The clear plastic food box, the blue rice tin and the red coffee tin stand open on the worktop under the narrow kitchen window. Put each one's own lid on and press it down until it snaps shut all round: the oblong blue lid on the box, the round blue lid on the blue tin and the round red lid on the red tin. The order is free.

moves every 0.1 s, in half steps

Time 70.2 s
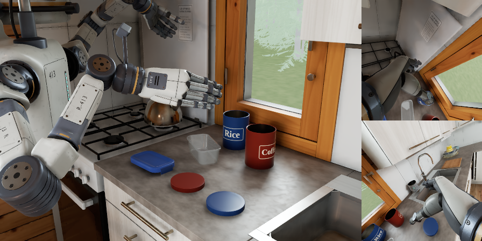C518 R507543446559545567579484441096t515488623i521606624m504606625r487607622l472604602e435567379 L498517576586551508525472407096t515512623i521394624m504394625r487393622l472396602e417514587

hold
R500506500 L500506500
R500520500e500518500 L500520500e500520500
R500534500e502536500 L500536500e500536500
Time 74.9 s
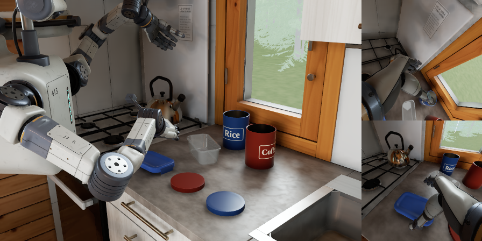C518 R475607523465582546568488572096t515478617i521616618m504617620r487618615l472612597e460584418 L498528576586551508525472407096t515512623i521394624m504394625r487393622l472396602e417526587

R490542523498496500500
R497526510
R500508502
hold
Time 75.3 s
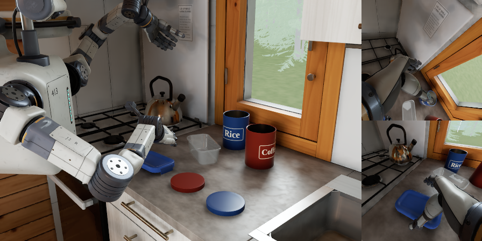C518 R474613526464582545567489574096t515478617i521616618m504617620r487618615l472612597e459586421 L498528576586551508525472407096t515512623i521394624m504394625r487393622l472396602e417526587

hold
hold
R500514502500498500500
R500530502
R500538502e496508502
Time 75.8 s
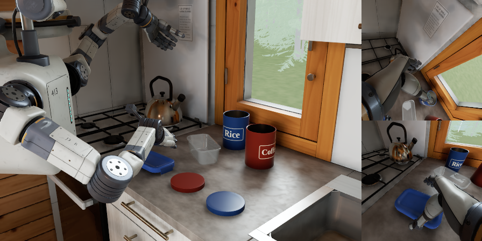C518 R474616526464582544566489574096t515478617i521616618m504617620r487618615l472612597e458587421 L498528576586551508525472407096t515512623i521394624m504394625r487393622l472396602e417526587

R502538502500498500500
R502534500
R500524500
R500514500
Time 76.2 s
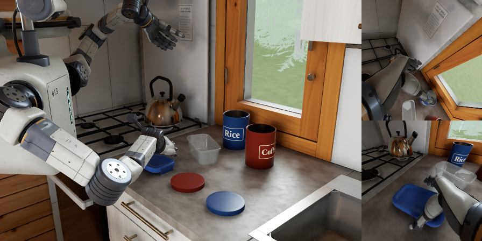C518 R474623527463582544566489575096t515478617i521616618m504617620r487618615l472612597e457589422 L498528576586551508525472407096t515512623i521394624m504394625r487393622l472396602e417526587

hold
hold
hold
R500502500
R500506500
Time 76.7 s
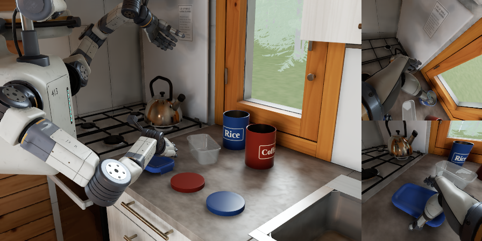C518 R474624527463582544566489575096t515478617i521616618m504617620r487618615l472612597e457589422 L498528576586551508525472407096t515512623i521394624m504394625r487393622l472396602e417526587

R500512500
R500512500
R498510500
R498510500
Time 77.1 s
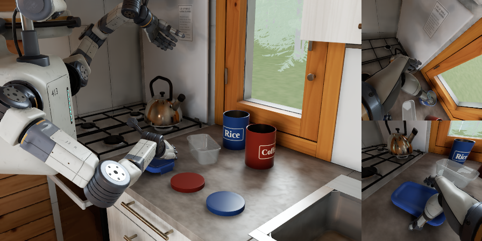C518 R474626527463582544566489575096t515477617i521616618m504617620r487618615l472613596e457590422 L498528576586551508525472407096t515512623i521394624m504394625r487393622l472396602e417526587

R500512500
R500500500
hold
hold
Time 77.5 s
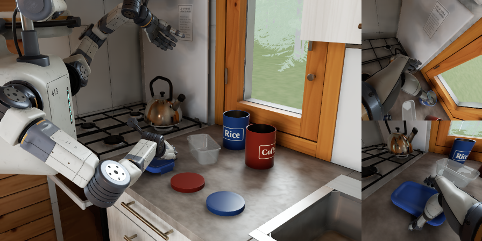C518 R474626527463582544566489575096t516477617i521616618m504617620r487618615l472613596e457590422 L498528576586551508525472407096t515512623i521394624m504394625r487393622l472396602e417526587

hold
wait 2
R500492500t499500501
R500486500
Rt499500500
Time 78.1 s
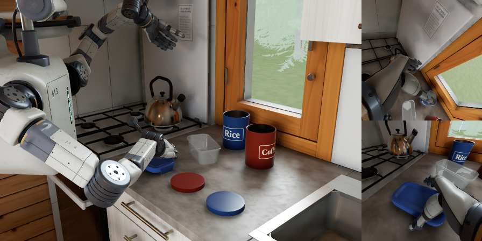C518 R474625527463582544566489575096t515477618i521616618m504617620r487618615l472613596e457590422 L498528576586551508525472407096t515512623i521394624m504394625r487393622l472396602e417526587

hold
Rt500500499
hold
Rt503498500m500493504r500495504
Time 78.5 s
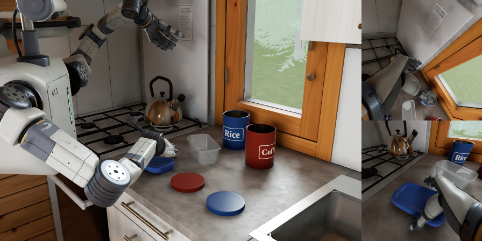C518 R474624527463582544566489575096t515477617i521616618m504617620r487618615l472613596e457590422 L498528576586551508525472407096t515512623i521394624m504394625r487393622l472396602e417526587

Rt502505504m500486503r499486505
Rt500515507m500486503
Rt497513505m500486502r500486504
Rt497514504m500488502r501486502l500501499
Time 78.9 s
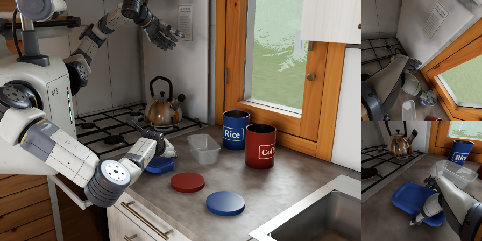C518 R474624527463582544566489575096t515487623i521616618m504602623r487604620l472613596e457590422 L498528576586551508525472407096t515512623i521394624m504394625r487393622l472396602e417526587

Rm500489502r501487502
Rt496503500m500487501
R500500500t494505500m500486500r500489500
Rt494510501r500487500
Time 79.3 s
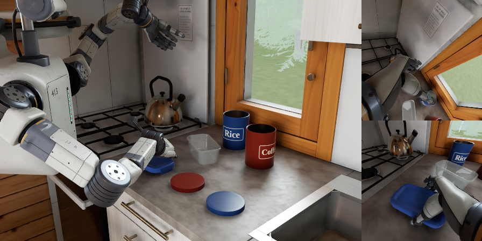C518 R474624527463582544566489575096t512487622i521616618m504596625r488594622l472612597e457590422 L498528576586551508525472407096t515512623i521394624m504394625r487393622l472396602e417526587

Rt495514501r500486500
Rt494514501r500486500
Rt492514501m501488500
hold
R502498500
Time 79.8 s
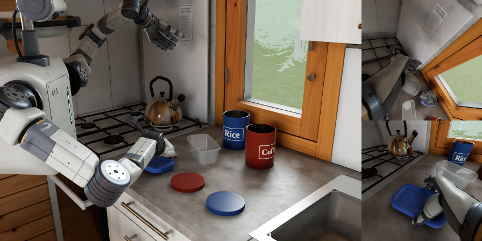C518 R474624527463582544566489575096t510489622i521616618m503597625r487593622l472612597e457590422 L498528576586551508525472407096t515512623i521394624m504394625r487393622l472396602e417526587

R504478498500502500500
R508452497500504500500
R521430494500508502500
R531418492502512502500
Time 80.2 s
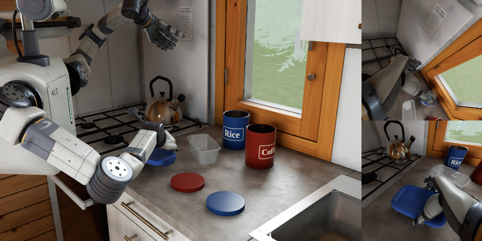C518 R476615526465582545568489572096t507488621i521616618m504596625r487593622l472612596e459587421 L498528576586551508525472407096t515512623i521394624m504394625r487393622l472396602e417526587

R543414487502516502500
R553414484502518502500
R570426480504518502500
R582444475504518504500e517462493
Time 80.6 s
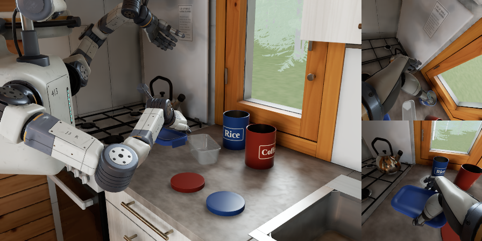C518 R488597523470580551577489563096t507488621i521616618m504596625r487593622l472613596e463579420 L498528576586551508525472407096t515512623i521394624m504394625r487393622l472396602e417526587

R593468471502520504500e512470497
R599490470502520502500e508482503
R599512470502518500500e505494508
R595528472502518502500e503502516
